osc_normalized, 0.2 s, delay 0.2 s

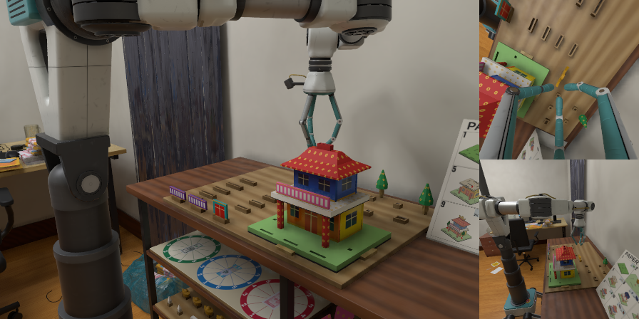R 618 -84 183, -2 2 -100, 100 0 -2, 25, tips 0 -19 200, 16 10 199, -16 10 199. Base. Camera -213 -734 432, 63 74 -26, 76 -65 -4

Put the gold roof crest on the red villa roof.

[0.001, 0.003, -0.169, -0.004, 0.007, 0.002, 0.71, 0.000, 0.000, 0.000, 0.000, 0.000, 0.000, 0.000, 0.000, 0.000, 0.000, 0.000, 0.000]
